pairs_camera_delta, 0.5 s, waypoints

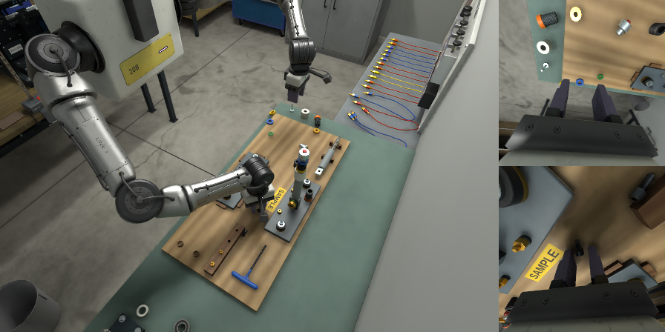R 26 132 980, 1 64 77, -94 27 -20, 23. L 172 -263 1100, 1 64 77, -52 66 -54, 40. Base. Camera 865, -1 -64 -77

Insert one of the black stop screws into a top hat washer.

R: position x=+1 y=+1 z=+2 grip=-23 | L: position x=+0 y=+0 z=+0 | base forward=+0 left=+0 turn_left=+0.0
